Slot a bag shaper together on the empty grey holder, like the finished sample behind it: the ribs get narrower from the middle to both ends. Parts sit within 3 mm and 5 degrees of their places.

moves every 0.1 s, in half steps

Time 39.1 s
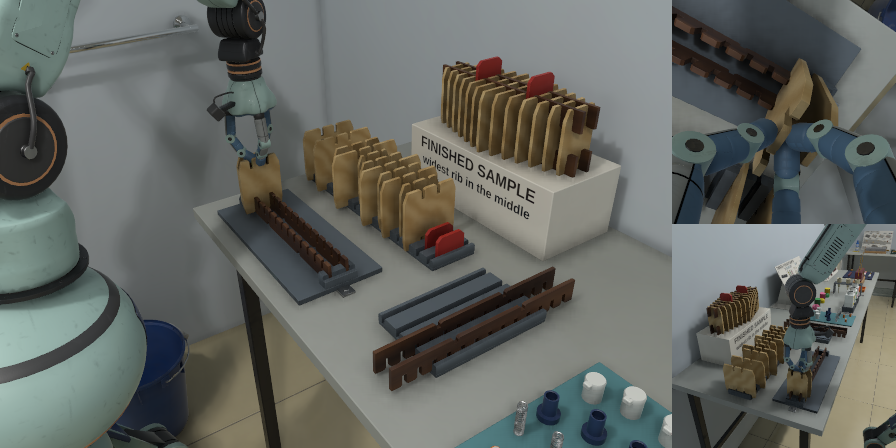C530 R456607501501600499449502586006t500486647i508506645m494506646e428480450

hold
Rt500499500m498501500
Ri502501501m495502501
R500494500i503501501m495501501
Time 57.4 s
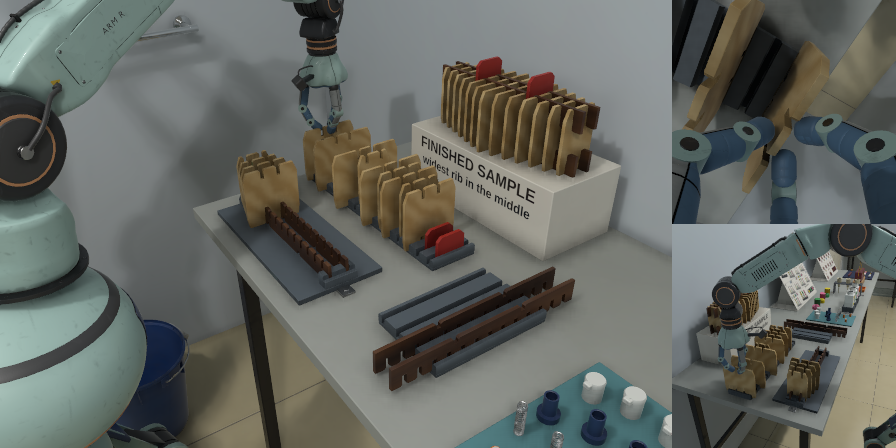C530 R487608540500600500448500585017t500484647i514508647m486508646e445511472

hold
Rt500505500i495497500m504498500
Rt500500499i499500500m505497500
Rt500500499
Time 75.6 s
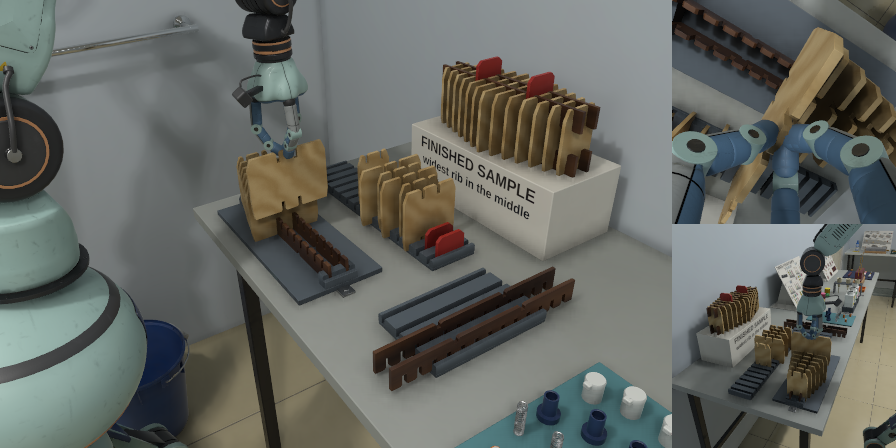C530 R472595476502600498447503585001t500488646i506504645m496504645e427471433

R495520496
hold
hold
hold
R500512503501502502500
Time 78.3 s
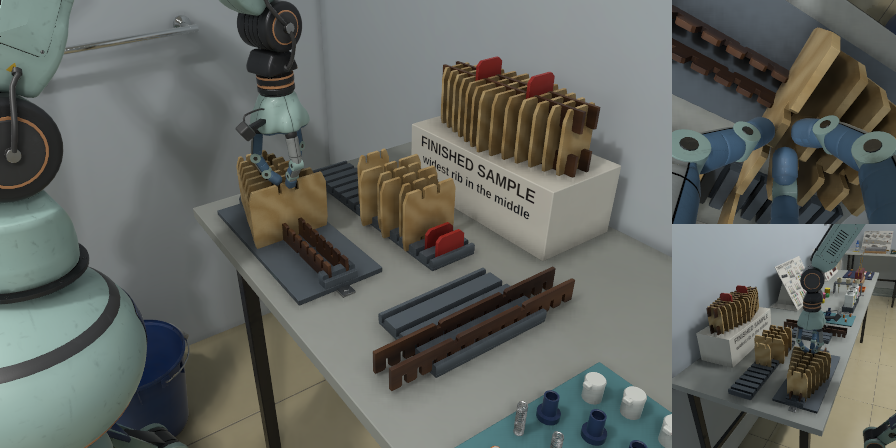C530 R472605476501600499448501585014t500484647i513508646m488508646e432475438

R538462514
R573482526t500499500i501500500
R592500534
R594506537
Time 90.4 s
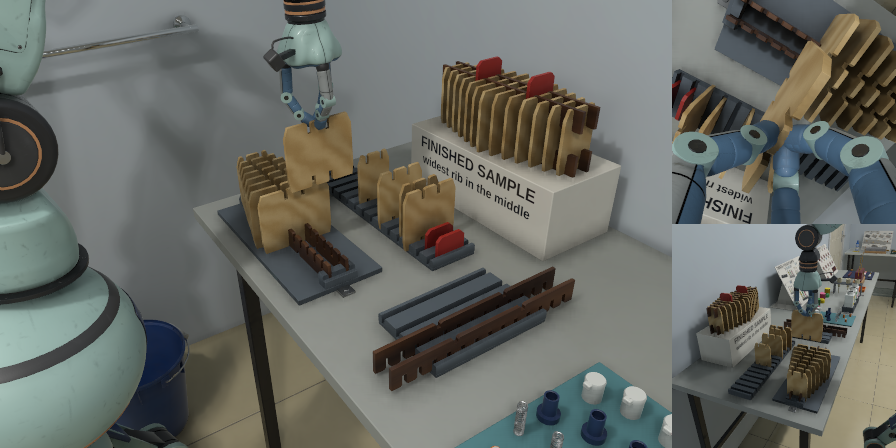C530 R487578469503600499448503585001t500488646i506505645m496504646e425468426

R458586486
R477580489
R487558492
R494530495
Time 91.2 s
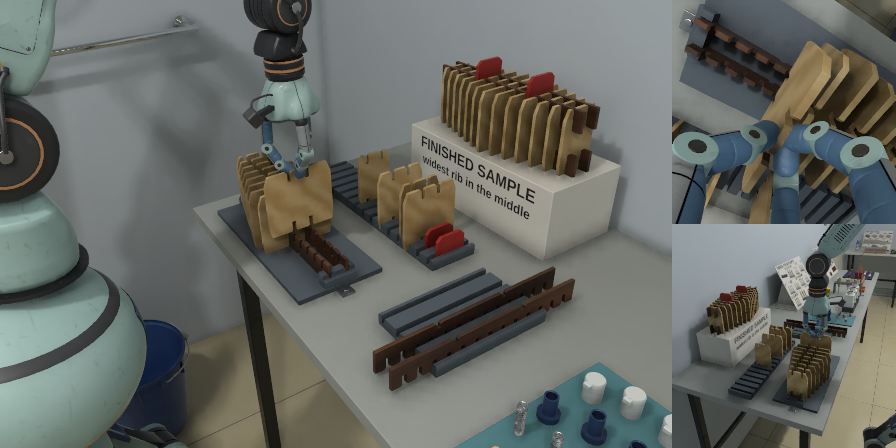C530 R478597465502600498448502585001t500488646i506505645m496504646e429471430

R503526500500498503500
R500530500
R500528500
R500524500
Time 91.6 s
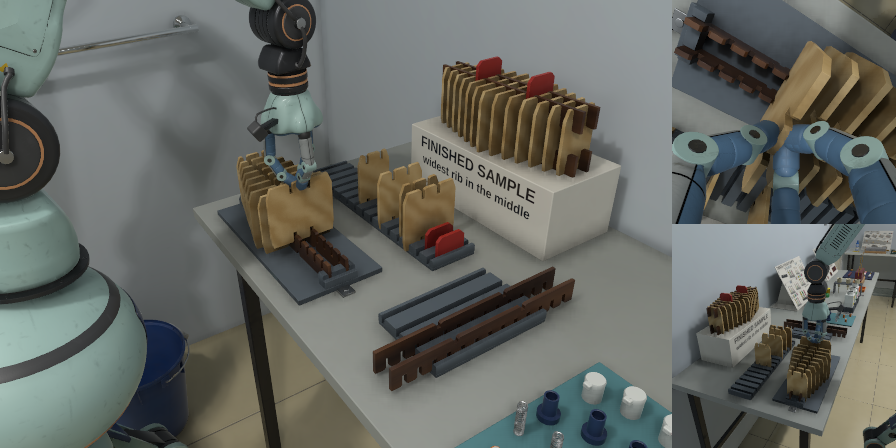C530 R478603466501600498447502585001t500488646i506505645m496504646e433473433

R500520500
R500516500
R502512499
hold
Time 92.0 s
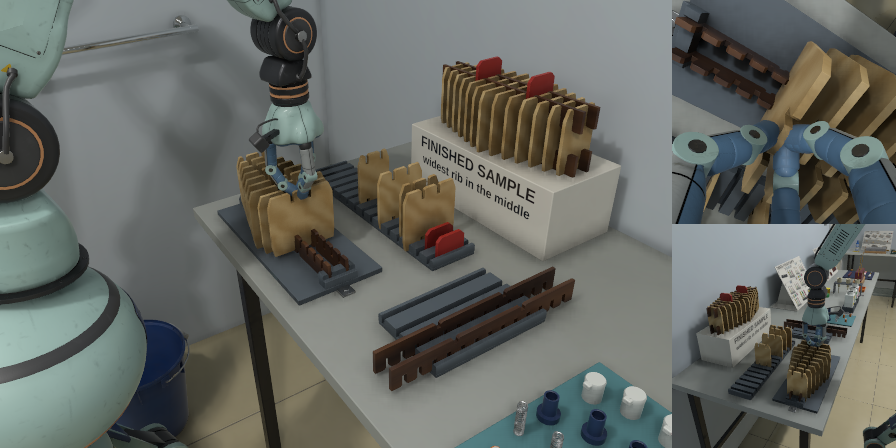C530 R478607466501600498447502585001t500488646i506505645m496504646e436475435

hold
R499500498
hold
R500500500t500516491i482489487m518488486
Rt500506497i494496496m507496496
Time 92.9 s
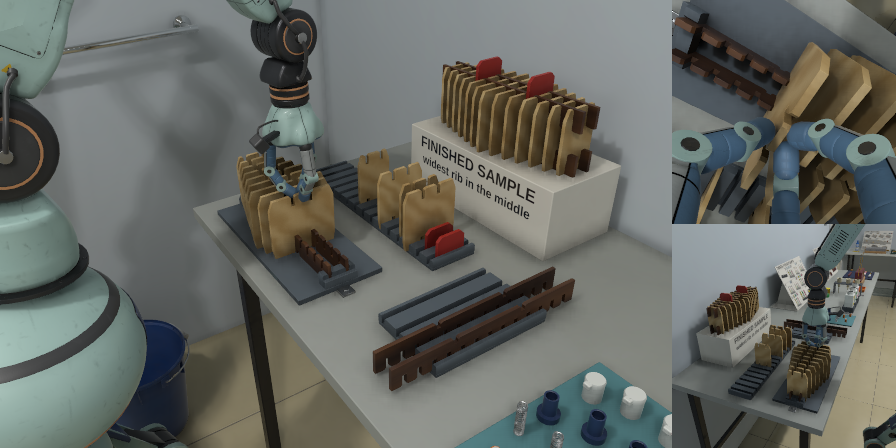C530 R478607465501600498447502585009t500484647i509507646m492506646e436475435

hold
Rt500501500i503501501m495502500
R500496500t500501500i503501501
R503470500m496501500
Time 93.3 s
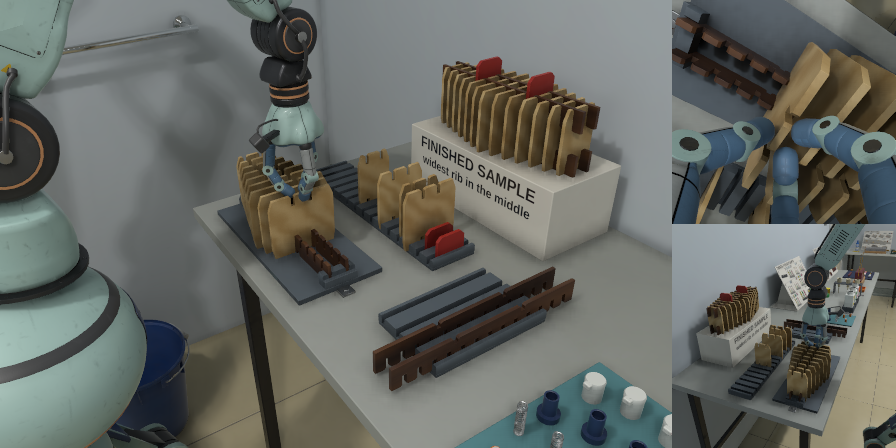C530 R478607465501600498447502585014t500484647i512508646m488508646e435475435

R514448502i502501500
R550460503503500500500
R588488505i501500500m499500500
R606504506
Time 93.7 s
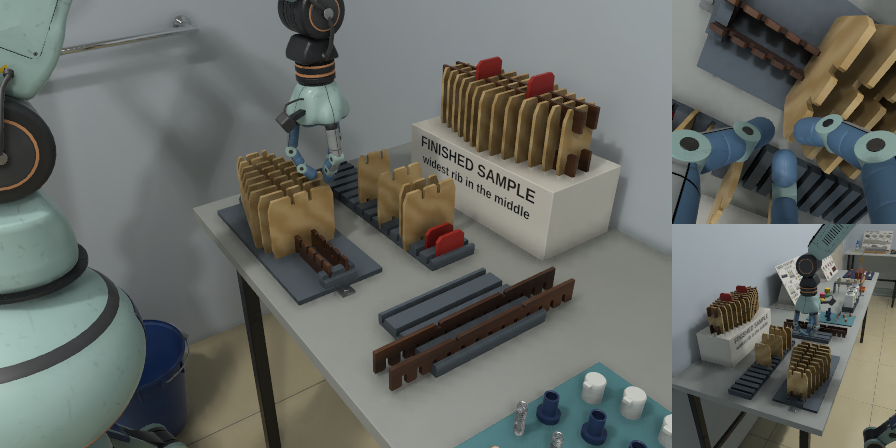C530 R488599466501600500447501585016t500484647i514508646m486508646e437475433

R609506507
R606506506
R604506506
R606508506
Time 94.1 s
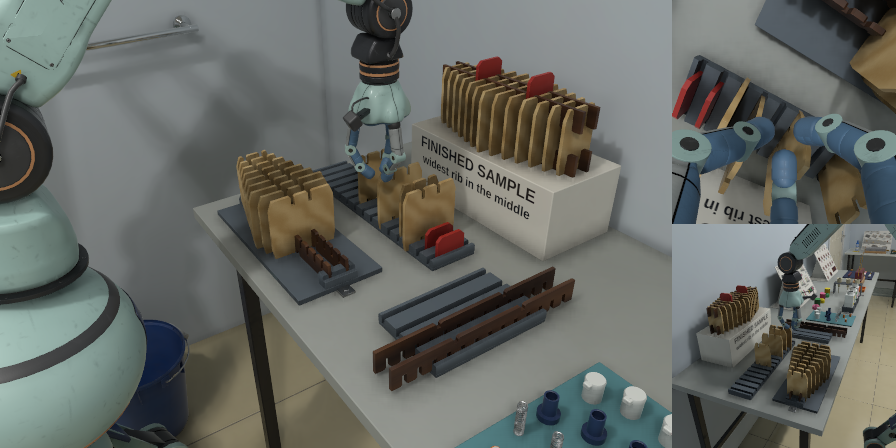C530 R512600467500600499447500585017t500484647i514508646m486508646e451485436

R605508507502502499500
R584506506
R558504502
R531502502
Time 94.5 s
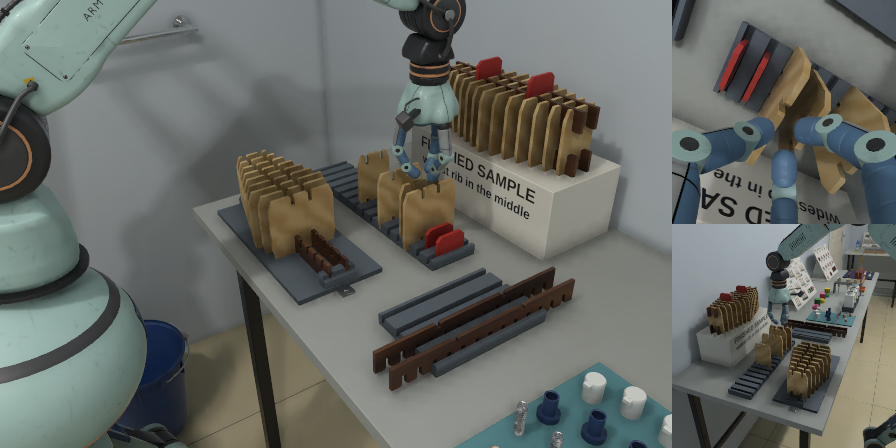C530 R531602468500600500448500585017t500484647i514508646m486508646e462495438

R508500501500500497500
R500500500
hold
R500502500
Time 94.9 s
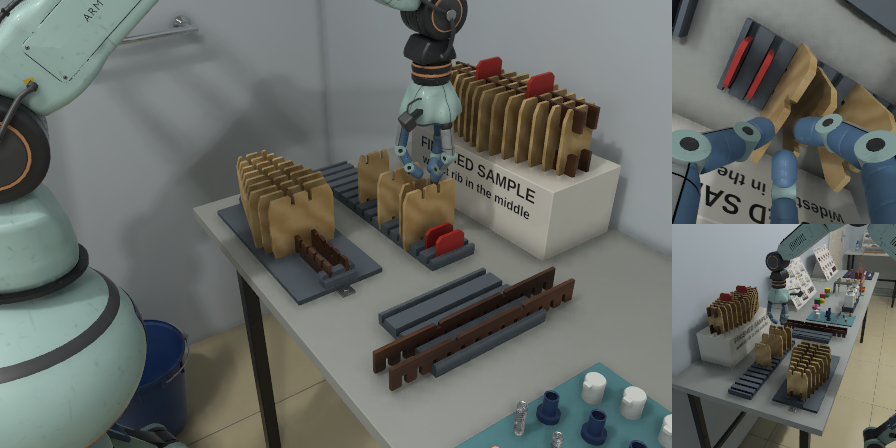C530 R532602468501600500448500585017t500484647i514508646m486508646e462496438

R500514500
R501526502
R501532502
R500528500
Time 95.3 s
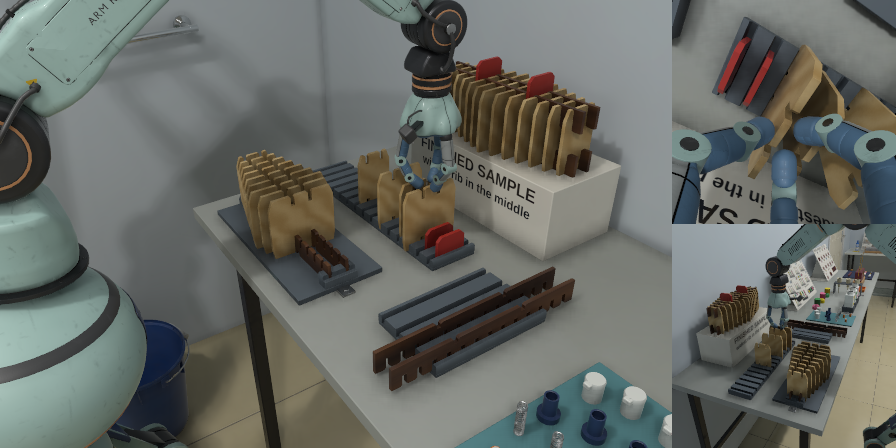C530 R532607468501600500448500585017t500484647i514508646m486508646e464498438

R498516501
hold
R500500500
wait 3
Rt500505500i496498500m504498500
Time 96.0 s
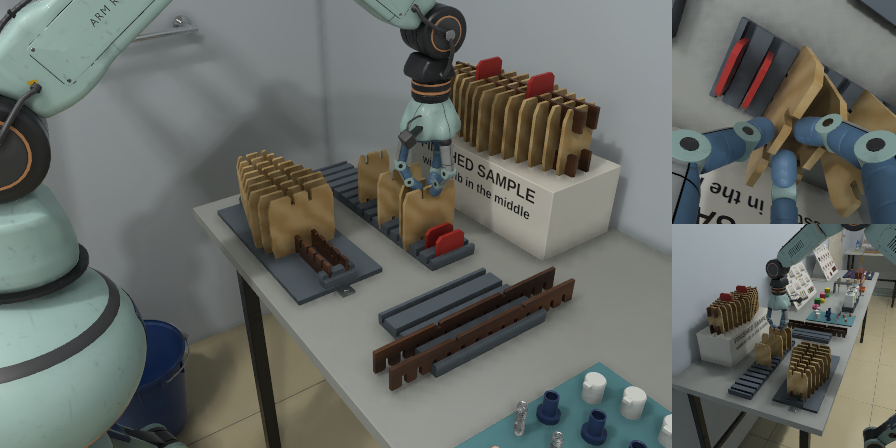C530 R532609468501600500448500585017t500484647i514508646m486508646e465499439

hold
Rt500505500i496498500m504497500
Rt500500499i500499500m504497500
Rm505497500
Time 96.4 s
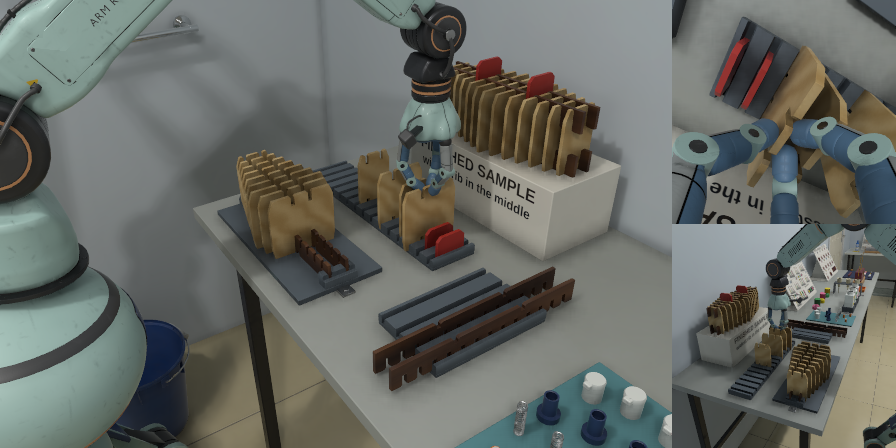C530 R532608468501600500448500585010t500487647i511507647m490506647e465499439

Ri501500500m505496500
Rt500506498i495497497m505496497
Rt500514494i484491491m513491490
Rt500521489i477486484m521487483
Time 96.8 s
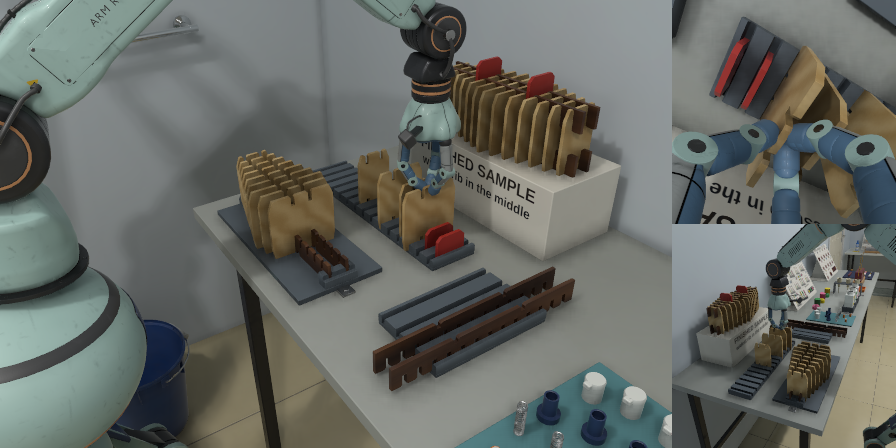C530 R532609468501600500448500585002t500488646i507505645m495505646e465499439

Rt500522487i479486484m521485482
R499482498i479486483
R496450498m520484482
R487422492
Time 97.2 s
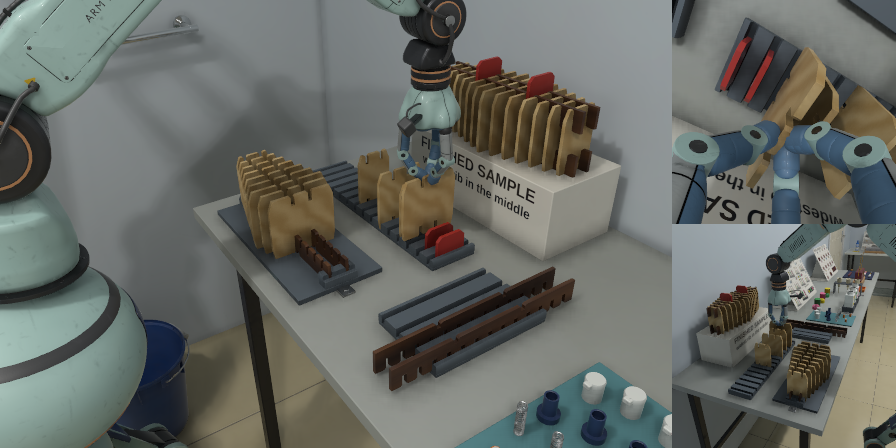C530 R531601468501600500448500585001t500489646i506505644m495505645e463496438

R474404485
R463400480m522485481
R453402477
R437422482497500500500
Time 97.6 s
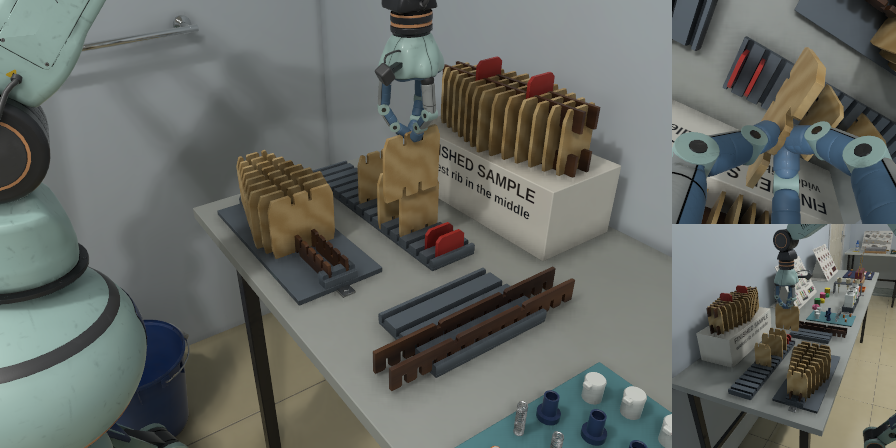C530 R524583464501600500448500585001t500489646i506505644m495505645e451483432

R412446488
R396470494
R390488499498500501500
R390508499
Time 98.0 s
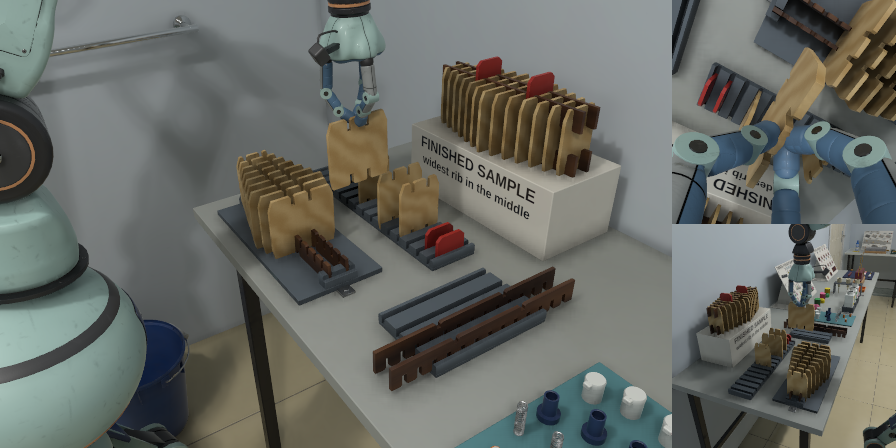C530 R500575463503600499448502585001t500489646i506505644m495505645e433471427

R393526496498500501500
R412550495
R441578491
R467586489
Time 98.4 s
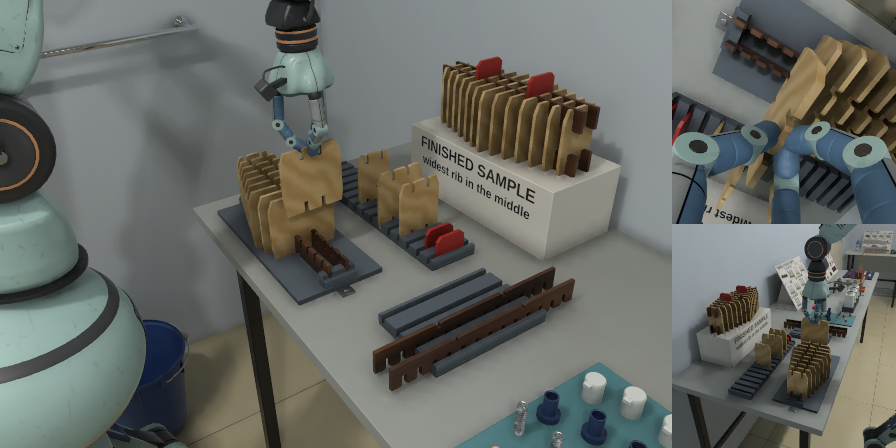C530 R483588461502600498448503585001t500489646i506505644m495505645e426468426

R481574491
R488548494
hold
hold
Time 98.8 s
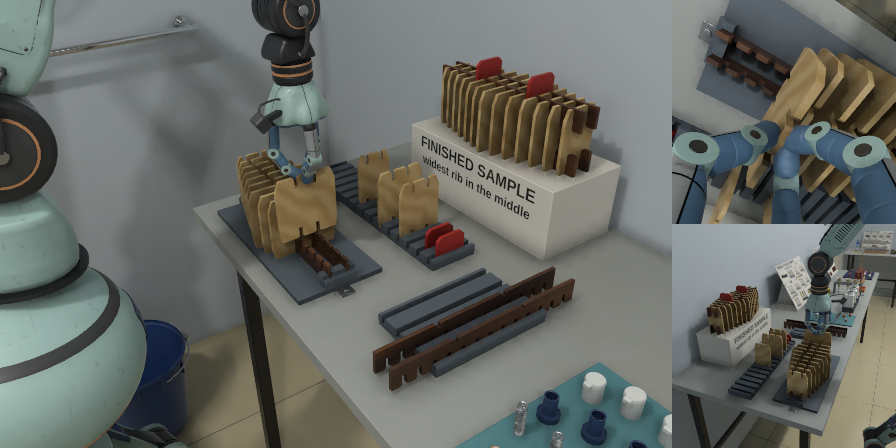C530 R481597460502600498448502585001t500489646i506505644m495505645e430471429

R500500500
hold
R500508500
R501520502498498501500
R501528502
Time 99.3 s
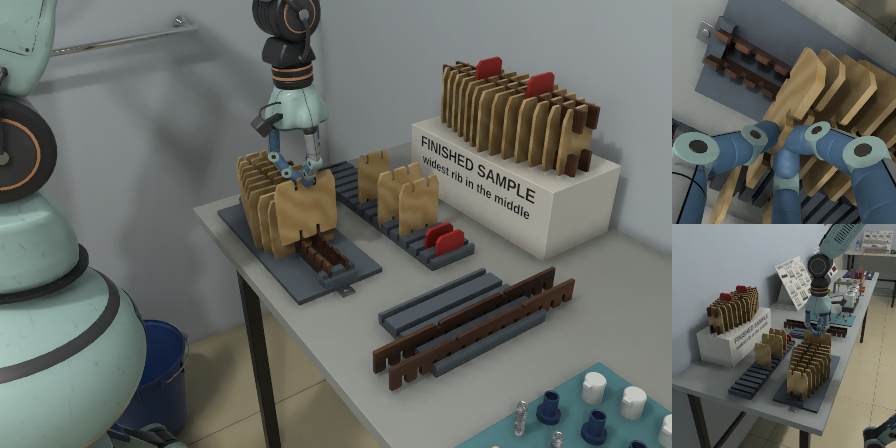C530 R481599460502600498447503585001t500489646i506505644m495505645e432472430

R503528500
R500526500
R500522500
R500518500
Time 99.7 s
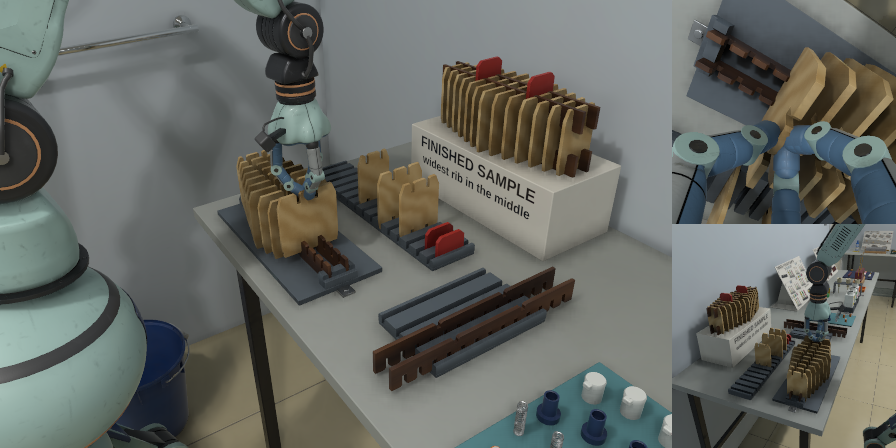C530 R481605460501600498447503585001t500489646i506505644m495505645e435474432

R500514497
R500510497501500502500
R500504500
hold
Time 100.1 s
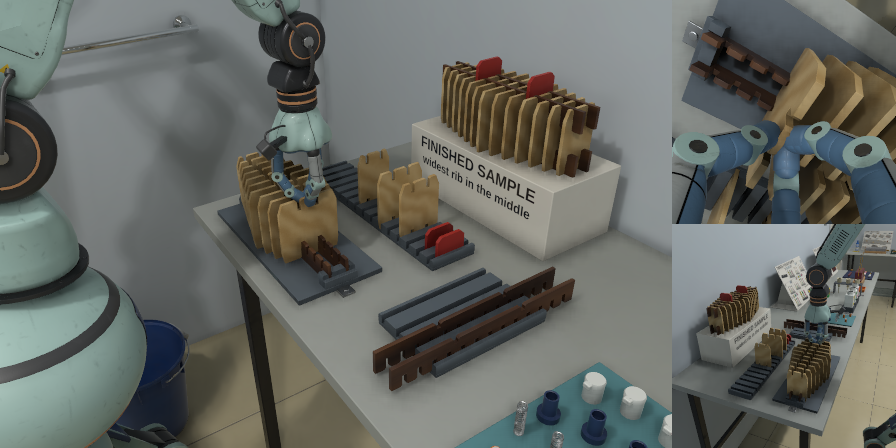C530 R481607460501600498447502585001t500489646i506505644m495505645e437475433

hold
hold
Rt500511495i489493493m512492492
Rt500499500i499500500m501500500
Rt500498500i502501500m498501500
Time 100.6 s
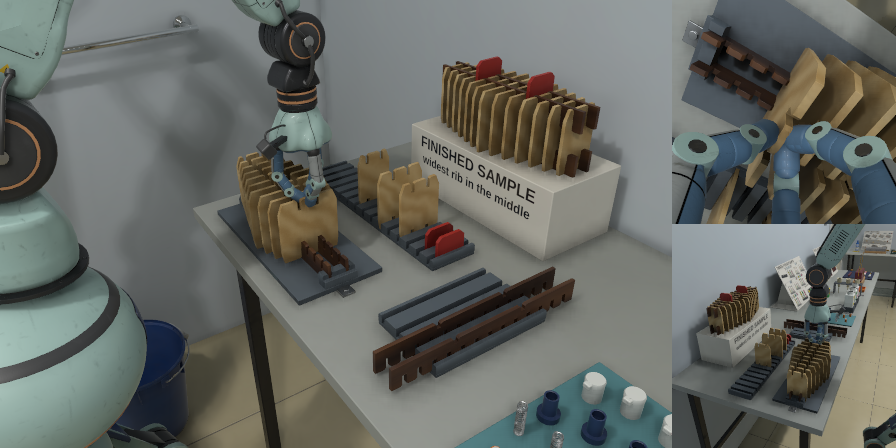C530 R481607460501600498447502585004t500487647i507506645m494506646e437475433

Rt500496500i503502500m497502500
Rt500498499m497501499
hold
Ri503501501m496502501
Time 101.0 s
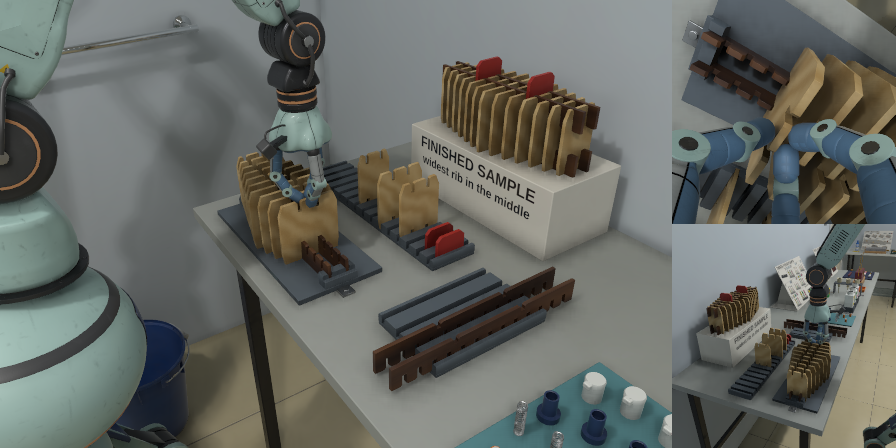C530 R481607460501600498447502585010t500484646i509507645m491507645e437475433

Ri504501501m495502501
R500486500m496501501
R501462502i503500501
R519456513t500499501i502500501m498500500
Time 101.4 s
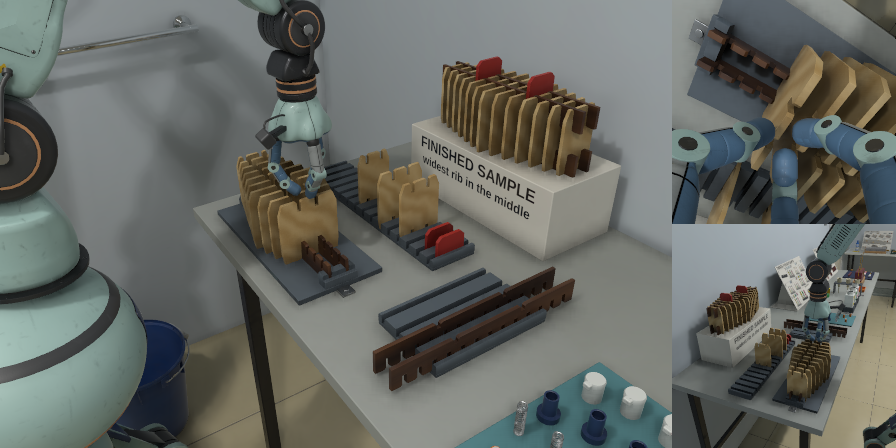C530 R482602461501600498447502585015t500484646i513508646m487508646e435473431

R551472532
R573490548
R582502554503500500500
R582506554
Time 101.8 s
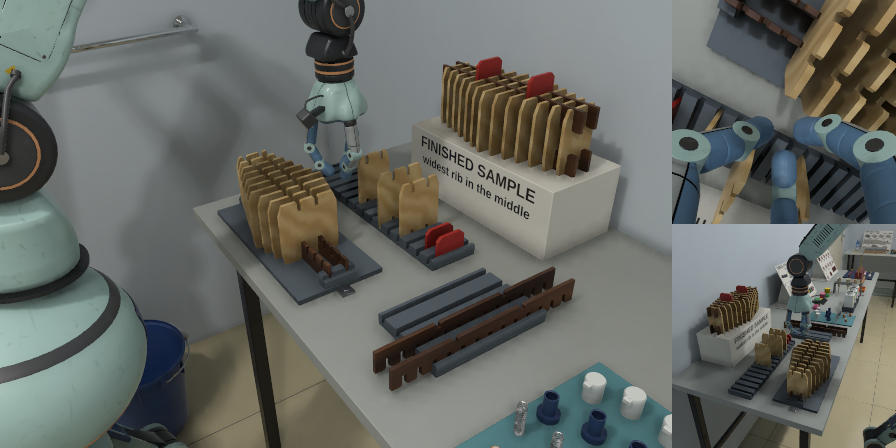C530 R498600471500600499447501585017t500483647i514508646m486508646e441478435

R581508552
R579508554502502499500
R578506552
R569506546
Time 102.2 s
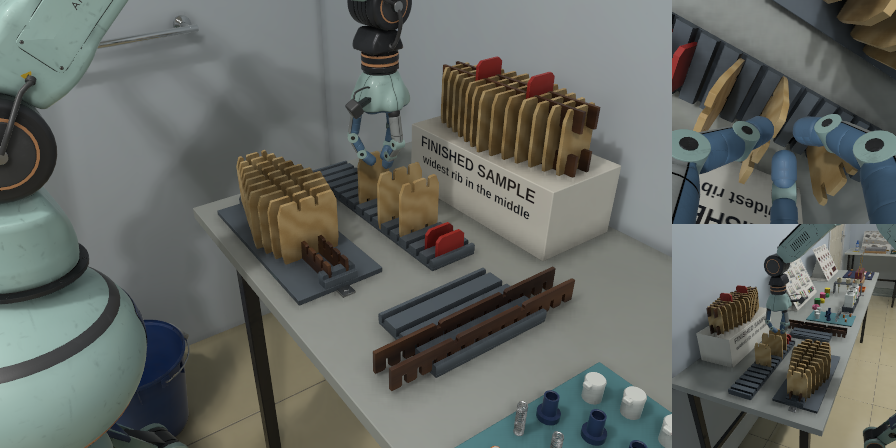C530 R515601482500600499448501585017t500483647i514508646m486508646e452489443

R553506535
R534504522
R514500509
R501498502502500499500
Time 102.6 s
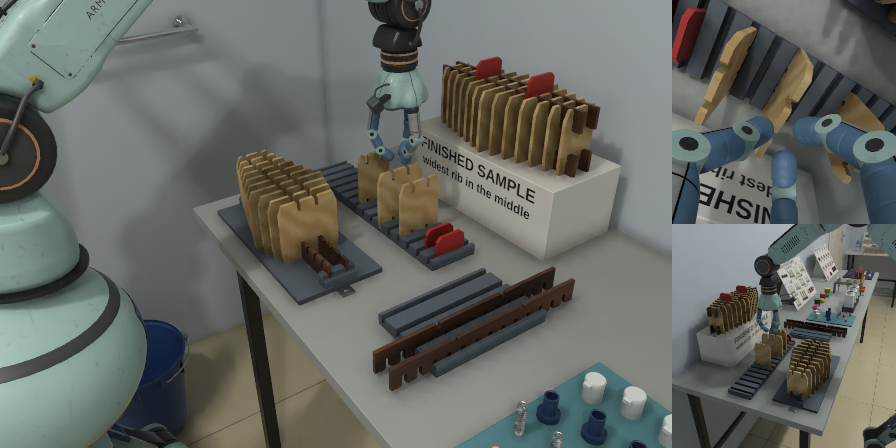C530 R521602486500600500448500585017t500483647i514508646m486508646e457496446

hold
R500500500
R500508500
R500522500
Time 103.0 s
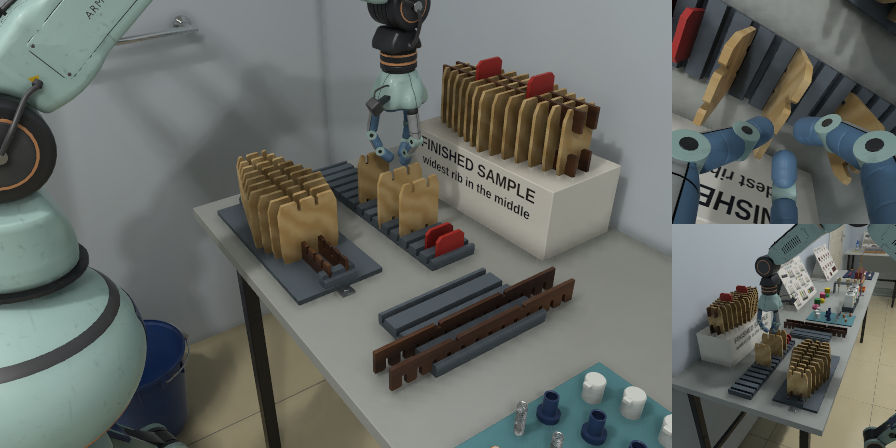C530 R521603486501600500448500585017t500483647i514508646m486508646e457495446

R500530500
R500532500
R500522500
R500510500
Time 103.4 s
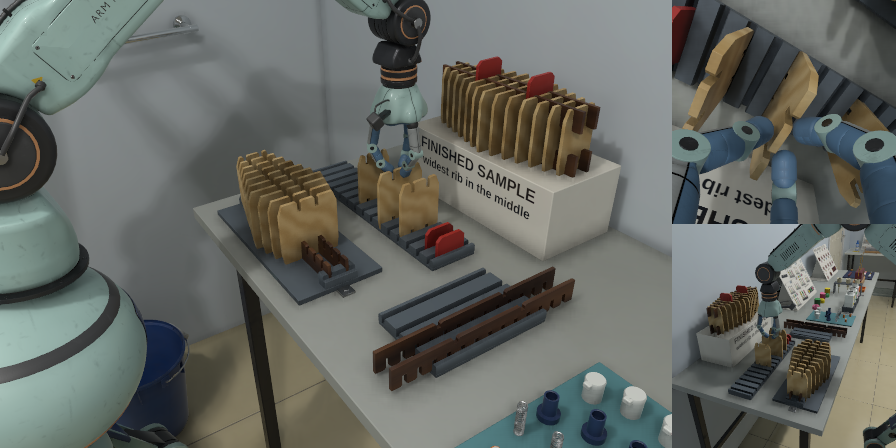C530 R521608486501600500448500585017t500483647i514508646m486508646e459498447

hold
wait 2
Rt500506500i496498500m504498500
hold
Rt500506500i496497500m504498500
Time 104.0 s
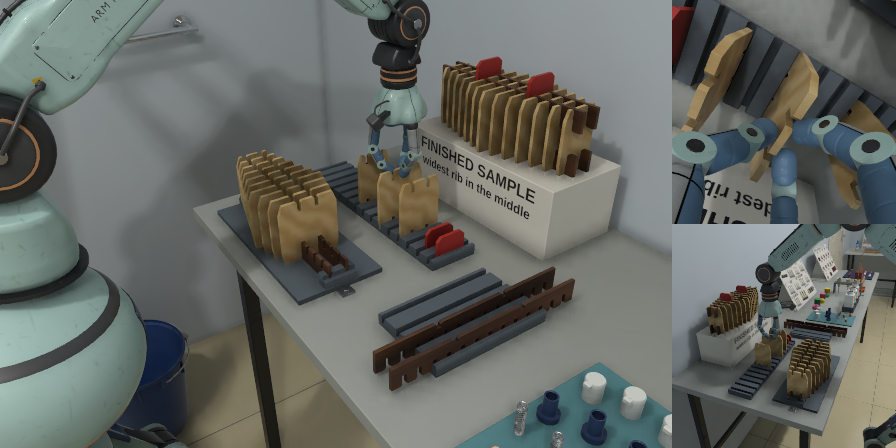C530 R521609486501600500448500585011t500487647i512507647m488507647e459498447

Rt500501499i500499500m504497500
Rm504497500
Rm505496500
Rt500502499i499499499m501498499
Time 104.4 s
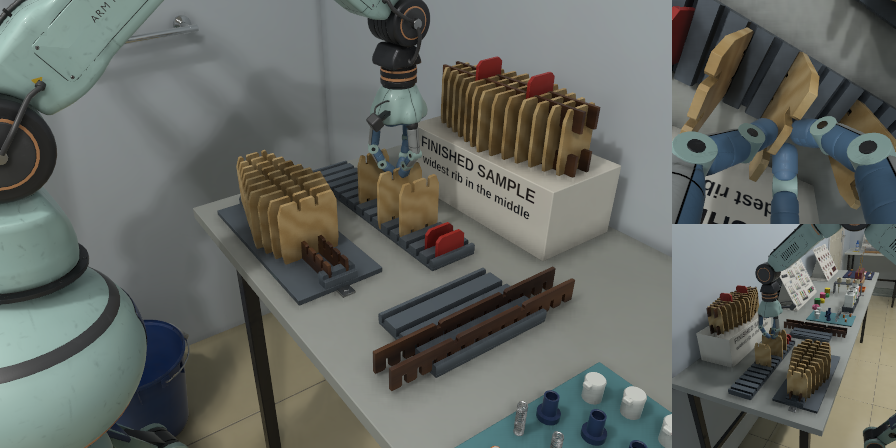C530 R521609486501600500448500585009t500486647i511507647m491506647e459498447

Rt500510496i489494494m509494494
Rt500518491i480488487m518488486
Rt500523486i476485482m524485480
R497482500i480486485m521484482
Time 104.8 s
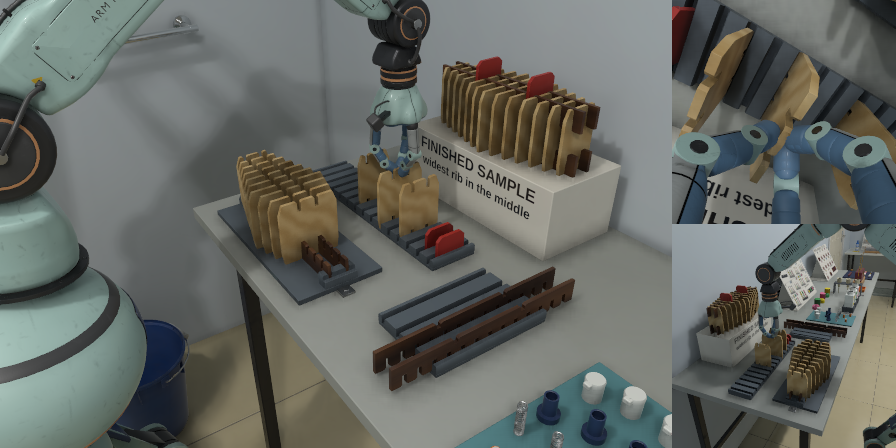C530 R521609486501600500448500585002t500489646i506505644m495505645e459498447

R496454498i481486485
R490426493t500521487i479486483
R478410487
R467402479
